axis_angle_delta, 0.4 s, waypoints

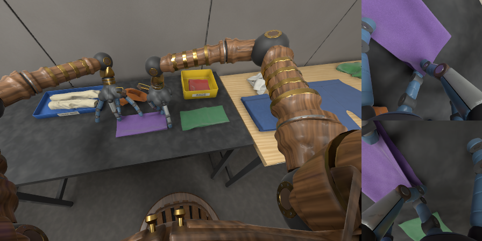R 639 4 26, 0 0 -100, 27 -96 0, 0, tips 0 3 175, 115 0 177, -16 -7 175, -115 0 177. L 625 240 34, -50 0 -87, -87 0 50, 0, tips 0 9 182, 116 0 177, -2 -9 183, -116 0 177. Base. Head -10 54. Camera 110 -11 647, 58 -10 -81, -17 -99 0

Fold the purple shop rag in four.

right position: 0.0 0.0 -0.1; rotation: 0.31 0.17 0.93 0.7; thumb: 0.0 0.6 -0.4; index: 0.0 0.0 0.0; middle: 1.6 -1.2 -0.7; ring: 0.0 0.0 0.0
left rotation: 0.37 -0.90 -0.22 0.2; thumb: 0.0 -1.6 -1.0; index: 0.0 0.0 0.0; middle: 0.2 2.5 -1.3; ring: 0.0 0.0 0.0
base: 0.0 0.0 0.0
